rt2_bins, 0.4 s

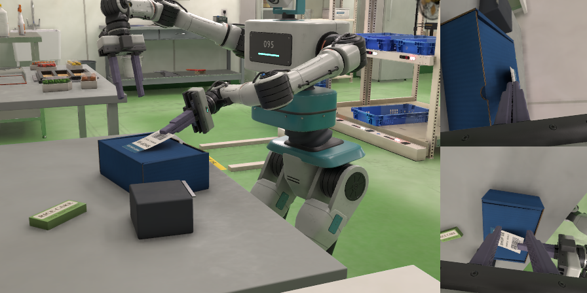R 579 -96 226, 1 34 -94, -100 2 0, 51. L 540 34 131, 92 25 -30, 31 0 95, 0. Base. Camera 1236 1295 473, -55 -79 -26, -82 57 0

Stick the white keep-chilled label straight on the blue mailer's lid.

0 128 128 128 128 128 128 153 127 129 125 129 128 128 225 128 128 128
